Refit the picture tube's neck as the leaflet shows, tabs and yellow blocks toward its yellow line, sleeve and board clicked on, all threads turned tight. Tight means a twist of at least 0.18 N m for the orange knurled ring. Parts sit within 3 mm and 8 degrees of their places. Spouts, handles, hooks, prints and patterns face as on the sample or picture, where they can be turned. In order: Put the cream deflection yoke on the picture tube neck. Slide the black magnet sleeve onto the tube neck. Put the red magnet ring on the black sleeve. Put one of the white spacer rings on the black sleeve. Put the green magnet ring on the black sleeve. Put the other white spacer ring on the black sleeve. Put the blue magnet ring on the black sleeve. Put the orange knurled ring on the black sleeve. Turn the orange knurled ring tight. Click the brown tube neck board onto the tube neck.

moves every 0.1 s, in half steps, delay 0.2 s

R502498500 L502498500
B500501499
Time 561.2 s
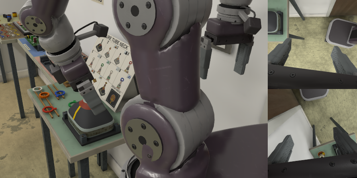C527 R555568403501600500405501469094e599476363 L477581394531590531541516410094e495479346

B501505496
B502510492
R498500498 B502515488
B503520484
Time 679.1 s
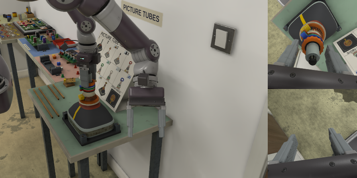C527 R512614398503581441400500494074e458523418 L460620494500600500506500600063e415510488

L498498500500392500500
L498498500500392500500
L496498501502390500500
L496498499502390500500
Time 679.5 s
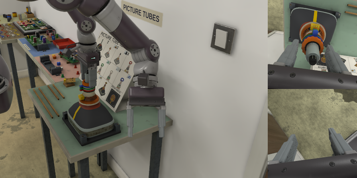C527 R512614398503581441400500494074e458523418 L460620494500600500430500572063e415510488

L498498498500390500500
L498498500500390500500
L498498500500388500500
L496498501502390500500
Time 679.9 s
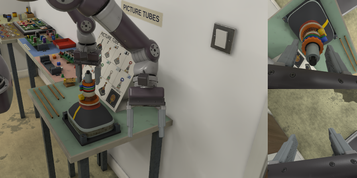C527 R512614398503581441400500494074e458523418 L460620494500600500400500497063e415510488

L496498501502390500500
L498500500500392500500
L498498500500392500500
L498498500502398500500
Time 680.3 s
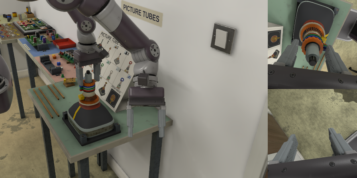C527 R512614398503581441400500494074e458523418 L460620494500600500436500423063e415510488

L496498501502436500500
L496498501500478500500
hold
hold
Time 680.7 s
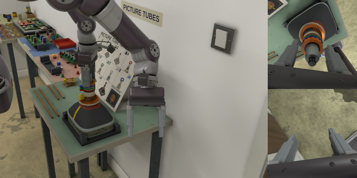C527 R512614398503581441400500494074e458523418 L460620494500600500490500400063e415510488

L498500500500502500481
hold
hold
hold
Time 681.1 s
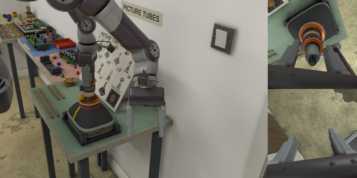C527 R512614398503581441400500494074e458523418 L460620494500600500490500401049e415510488

L498498500500524500500
L498498500500568498500
L498498500498598498500
L498498500498608500500
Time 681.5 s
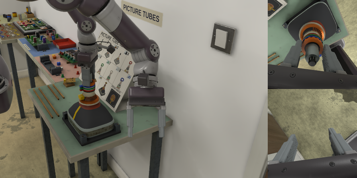C527 R512614398503581441400500494074e458523418 L460620494500600500466500406049e415510488

L498498500498610500500
L498498500498610500500
L498498500498608500500
L498498500498608500500
